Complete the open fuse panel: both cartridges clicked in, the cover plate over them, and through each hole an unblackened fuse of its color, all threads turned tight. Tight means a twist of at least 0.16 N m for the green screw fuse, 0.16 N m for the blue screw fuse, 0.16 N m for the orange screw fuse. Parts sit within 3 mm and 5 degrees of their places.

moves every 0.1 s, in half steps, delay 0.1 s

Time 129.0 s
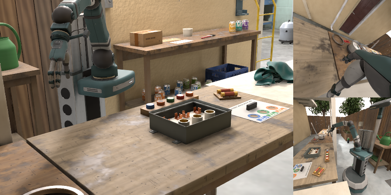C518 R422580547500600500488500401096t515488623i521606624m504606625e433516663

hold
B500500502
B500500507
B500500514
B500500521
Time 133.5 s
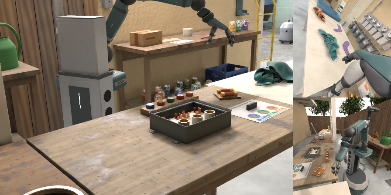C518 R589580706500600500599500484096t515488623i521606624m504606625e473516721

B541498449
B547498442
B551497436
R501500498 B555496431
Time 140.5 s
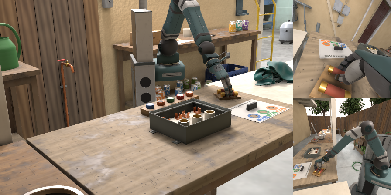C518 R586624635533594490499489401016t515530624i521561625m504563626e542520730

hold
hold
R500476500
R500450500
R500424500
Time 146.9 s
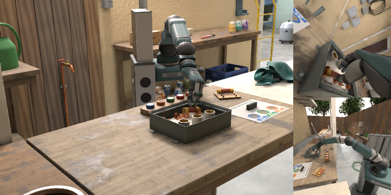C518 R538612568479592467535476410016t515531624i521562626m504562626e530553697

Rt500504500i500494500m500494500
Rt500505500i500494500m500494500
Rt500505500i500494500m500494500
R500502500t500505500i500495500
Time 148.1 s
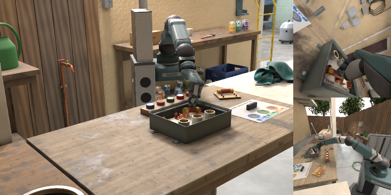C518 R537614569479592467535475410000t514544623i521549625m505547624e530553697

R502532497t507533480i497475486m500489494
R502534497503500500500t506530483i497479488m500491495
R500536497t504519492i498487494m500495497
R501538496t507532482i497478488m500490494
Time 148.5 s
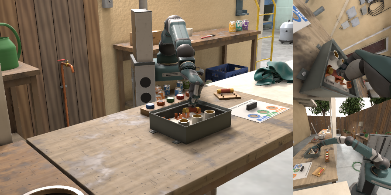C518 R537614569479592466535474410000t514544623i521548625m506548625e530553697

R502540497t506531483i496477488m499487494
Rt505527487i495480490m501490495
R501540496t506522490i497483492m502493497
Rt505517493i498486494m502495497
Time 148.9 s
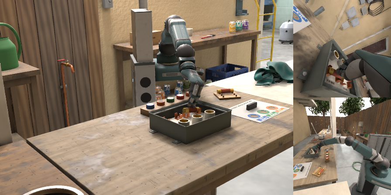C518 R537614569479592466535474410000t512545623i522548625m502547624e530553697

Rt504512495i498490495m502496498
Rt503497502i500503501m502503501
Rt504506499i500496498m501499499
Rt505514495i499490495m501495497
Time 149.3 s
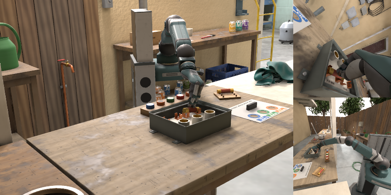C518 R537614569479592466535474410000t512544623i521549625m504549625e530553697

R500542493t504510497i499490496m500495499
R500548493t503506498i500493497m500496499
R499552494
R501556496
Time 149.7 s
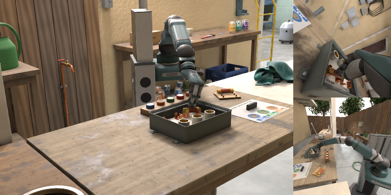C518 R537614569479591465535474410000t513542624i522550625m504547625e530553697

R501558496
R502560494
hold
R497556493
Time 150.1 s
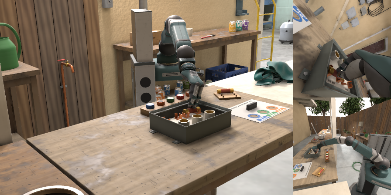C518 R537616569479592465535474410000t512540625i522550625m504546625e530553697

R498552496
R498556496
R499558494
R499560494
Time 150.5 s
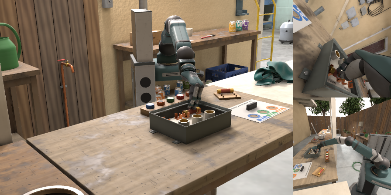C518 R537616569480591465535473410000t512540625i522550625m504546625e530554697

hold
hold
R499520494t503507498i499495498m500501500
R501478498t503498499i500504500m499510501
R509436511501500498500t502488500i500516501m500515501
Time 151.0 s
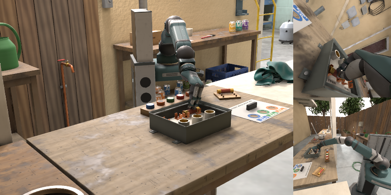C518 R537615569479592467535476409000t513540625i522549625m504547625e530554697

R523410534495502494500t501483500i500520501m499520500
R543428563492502487500i499516500m501516500
R561462586491502481500
R569484599488502479500
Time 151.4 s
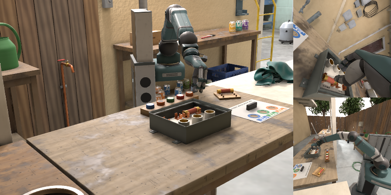C518 R545600578486592463532469410028t515526624i521568625m503568625e531540705

R570496605489500477500
R570502605493500475500
R570502605498500476500
R567502605506498477500
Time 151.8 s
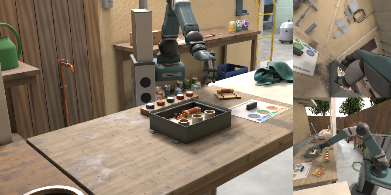C518 R560599601501590456525457413031t515524624i521570625m504570625e534524723

R565502606517500480500
R560500605528500481500
R557500605536502484500
R556506607539502486500
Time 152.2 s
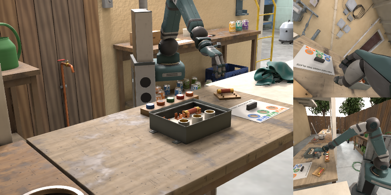C518 R574599624515594469519467408031t515524624i521570625m504570625e536515738

R554518603537502490500
R542546579530502492500
R530572554522502496500
R519568526513500499500
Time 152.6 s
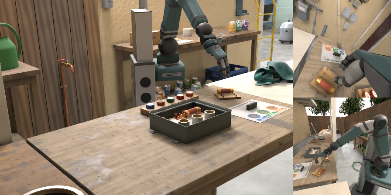C518 R583606645522597492515488402031t515524624i521570625m504570625e536512746

R509548509
R503528502
R503516500
R500508500
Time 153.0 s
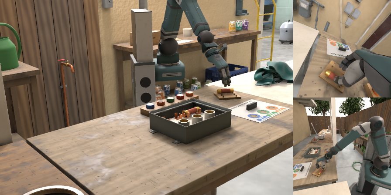C518 R585615647522598495515492402031t515524624i521570625m504570625e539514742

R500504500
hold
hold
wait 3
R499518502498502499500
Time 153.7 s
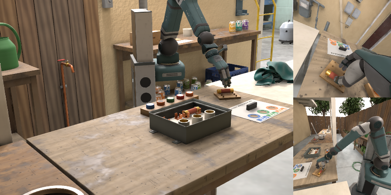C518 R585616647522598495515492402031t515524624i521570625m504570625e539514742

R499534502498502496500
R500536503
R500528503498500499500
R498518503
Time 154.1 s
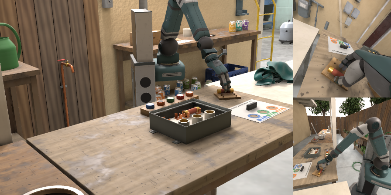C518 R585622647523597494514490401031t515524624i521570625m504570625e540515739

hold
R500500500
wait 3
Rt500505500i500496500m500495500
hold
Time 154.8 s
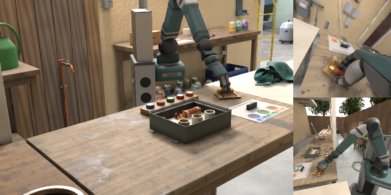C518 R585624648523597493514490402031t515524624i521570625m504570625e540516738

Rt500505500i500496500m500495500
Rt500504500i500495500m500495500
Rt500499500m500495500
Ri500495500m500495500
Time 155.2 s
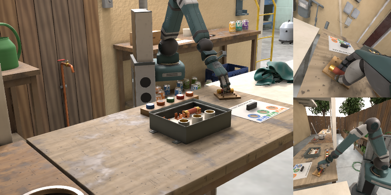C518 R585624648523597493514490402021t515529624i521565625m504564625e540516738

Ri500495500m500499500
Ri500495500m500501500
Rt500501500i500499500m500499500
Rt501505499i500498499m500497499
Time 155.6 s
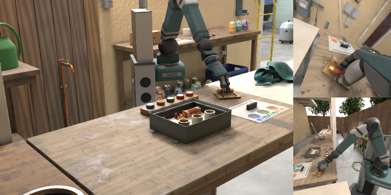C518 R585624647523597493514490402019t515527624i521560626m504562625e540516738

Rt501509498i500496498m500496499
hold
Ri500495498m500497499
hold
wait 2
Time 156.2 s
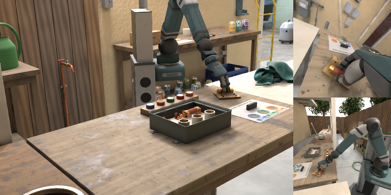C518 R585624648523597493514490402016t515528624i521560625m504560625e540516738

R500480500
R500456500
R500434500
R500420500
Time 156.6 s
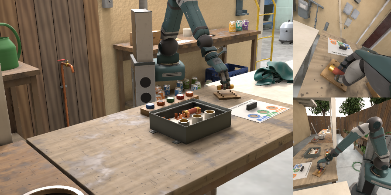C518 R585615648523597493514490402016t515528624i521560625m504560625e538513743

R500412500
R499418502
R500438500
R500460500
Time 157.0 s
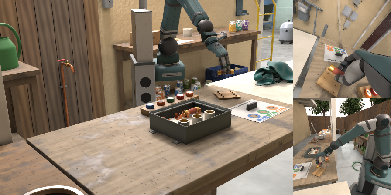C518 R585600648523597493514490402016t515528624i521560625m504560625e535511750

R501476498
R500488500
R500494500
R500496500
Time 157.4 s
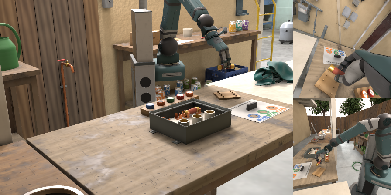C518 R585595648523597493514490402016t515528624i521560625m504560625e534510752

hold
hold
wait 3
B496500495
B488500485
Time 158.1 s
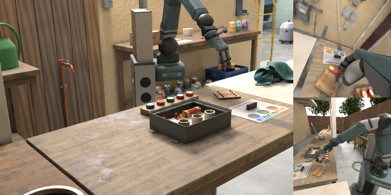C518 R585595647523597493514490402016t515528624i521560625m504560625e534510752

B479500473
B471501463
B464502454
R498498499 B458502446
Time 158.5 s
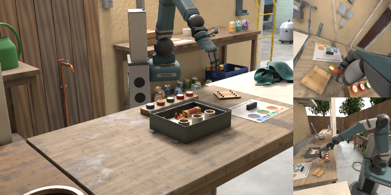C518 R567595642522597492507490401016t515528624i521560625m504560625e524510750

B452503440
R497500500 B446503433
B442504429
B440504424
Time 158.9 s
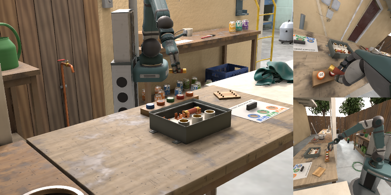C518 R522595632520597488488490401016t515528624i521560625m504560625e500510747

B439504423
R502498501498500499500 B438505423
B439505423
B441504427
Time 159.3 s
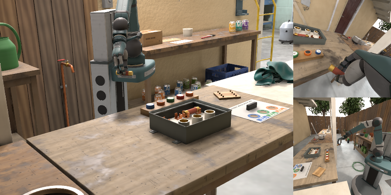C518 R461595633517597483465490407016t515528624i521560625m504560625e467510750

R502500501500500500500 B444504432
B448504435
B454503443
B460502452
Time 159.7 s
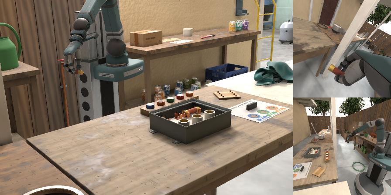C518 R407595647513597479445490417016t515528624i521560625m504560625e438510759

B467502460
R500500500 B474502468
R501500498 B482501479
B491501490
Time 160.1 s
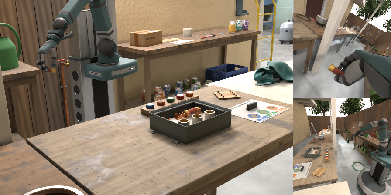C518 R376595661510597478435490425016t515528624i521560625m504560625e422510768

R503500500 B499501494
Rt500508498i499496499 B506501489
B513501479
B519500468
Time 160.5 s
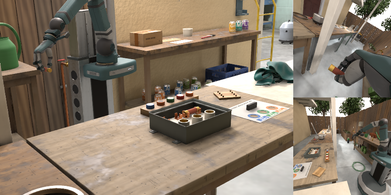C518 R373595662510597477433490426016t515528624i521560625m504560625e421510769

B524500458
R498500499 B529499450
B535499442
B540498435
